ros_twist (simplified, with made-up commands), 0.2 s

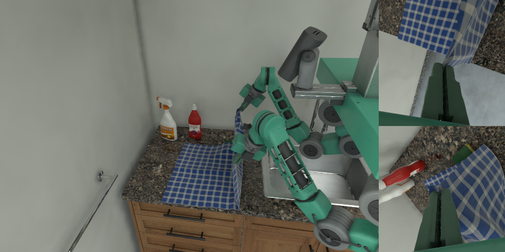R 377 -415 255, 44 -21 -87, -80 33 -49, 2. L 390 -2 256, 40 -24 -89, -92 -5 -40, 2. Base. Camera 390 763 912, 18 -82 -54, -98 -19 -5

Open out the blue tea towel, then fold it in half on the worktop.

right_twist: {linear: {x: 0.183, y: 0.002, z: -0.074}, angular: {x: -0.05, y: 0.09, z: 0.26}}
right_gripper: {position: 0.000}
left_twist: {linear: {x: 0.196, y: 0.003, z: -0.070}, angular: {x: 0.04, y: -0.08, z: -0.01}}
left_gripper: {position: 0.000}
cmd_vel: {linear: {x: 0.000, y: 0.000}, angular: {z: 0.00}}
